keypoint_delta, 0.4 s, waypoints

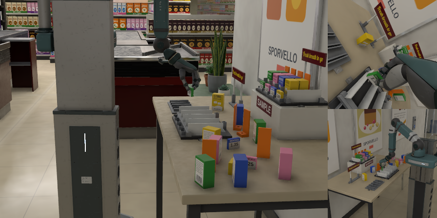R 126 360 1875, 14 95 -28, 97 -7 25, 8, tips 15 35 124, 21 57 126, 4 59 126. Base. Camera 1348, 0 24 97, 100 -1 0

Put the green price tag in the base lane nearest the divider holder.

R445543452499500504484501494t501507498i500495498m500498500 B500500500
